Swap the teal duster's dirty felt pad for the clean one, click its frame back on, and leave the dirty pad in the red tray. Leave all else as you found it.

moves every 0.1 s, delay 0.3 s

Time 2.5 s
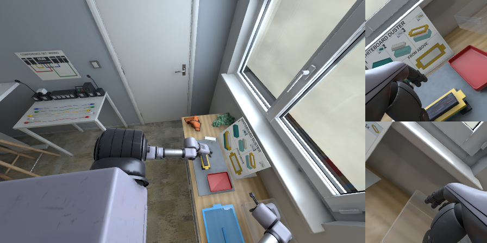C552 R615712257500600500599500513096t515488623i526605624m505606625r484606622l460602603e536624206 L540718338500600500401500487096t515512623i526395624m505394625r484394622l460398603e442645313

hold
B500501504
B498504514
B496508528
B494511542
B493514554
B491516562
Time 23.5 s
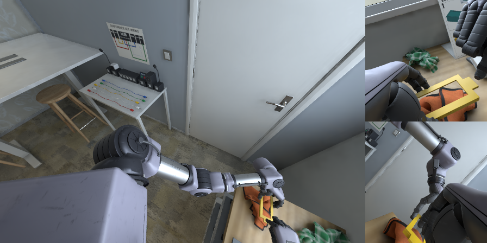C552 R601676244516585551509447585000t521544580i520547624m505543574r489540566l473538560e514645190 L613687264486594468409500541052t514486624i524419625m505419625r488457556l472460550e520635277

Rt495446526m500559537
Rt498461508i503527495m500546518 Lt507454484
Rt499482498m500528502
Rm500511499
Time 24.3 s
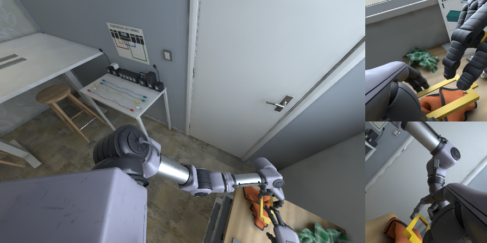C552 R601676244516585551509447585096t515489623i526605625m505604625r489540566l473538560e514645190 L613687264486594468409500541052t515486624i524419625m505419625r488457556l472460550e520635277

R487503455496521515500t500511501i499491501m500490500
R484503450497525517500t500511500i499490500m500489500
R481504451498528517500t500505500i499491500m500489500
R479504450499531518500t500505500i500496500m500495500
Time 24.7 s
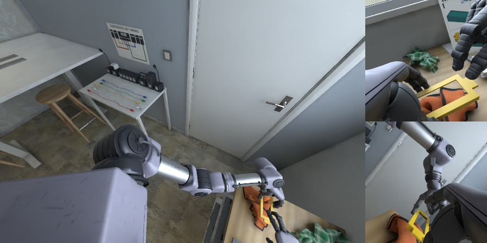C552 R599676237514587548522450584094t515494624i526603625m505603625r489540566l473538560e510647187 L613687265486594468409500541052t515486624i524419625m505419625r488457556l472460550e520635277

R477505450500533517500i500496500m500496500
R476505450500534516500t500508500i500499500r500500499l500500499
R476505450501534514500t500501500l500500499
R476505449502536512500t500501500i500499500l500499500
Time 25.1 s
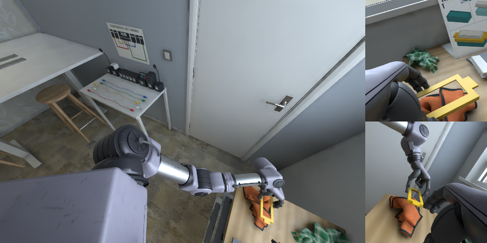C552 R591677215509591540565465567072t515503624i525591626m505590625r489540566l473538560e493653177 L613687264486594468409500541052t515486624i524419625m505419625r488457556l472460550e520635277

R476506450502536510500t500497500i500498500l500500501
R476506451501535509500
R476507451501535507500r500500501
R477508452501533505500
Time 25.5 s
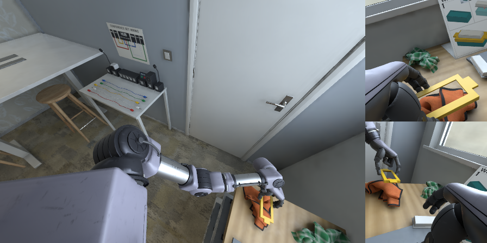C552 R581679193509592538595481523067t515507624i524590626m505589625r489540566l473537559e474654168 L613687264486594468409500541052t515486624i524419625m505419625r488457556l472460550e520635277

R480509458500528504500
R486508467499522503500
R493505481499513502500
hold
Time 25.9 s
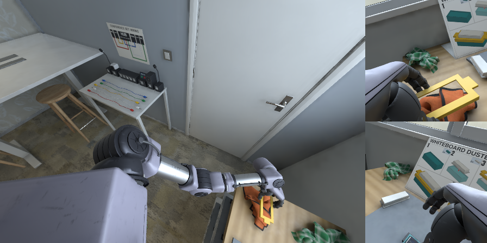C552 R571682171517592534596492472068t515505624i524588626m505588625r489540566l473538560e458650161 L613687264486594468409500541052t515486624i524419625m505419625r488457556l472460550e520635277

hold
R500501501500500500500
hold
R499502501t500501500i500499500m500498500
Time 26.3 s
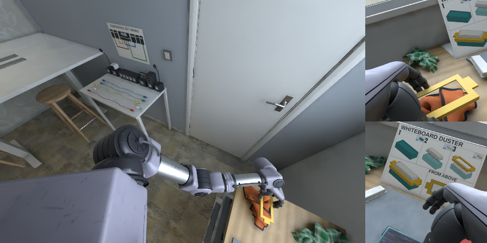C552 R567684162521593530588495453068t515505624i524588626m505588625r489540566l473538560e453649157 L613687264486594468409500541052t515486624i524419625m505419625r488457556l472460550e520635277

R498509507t500505500i500495500m500495500
R497518513t500508500i499492500m500492500
R496525516t500511500i499490500m500490500
R496527514t500511500i499490500m500489500
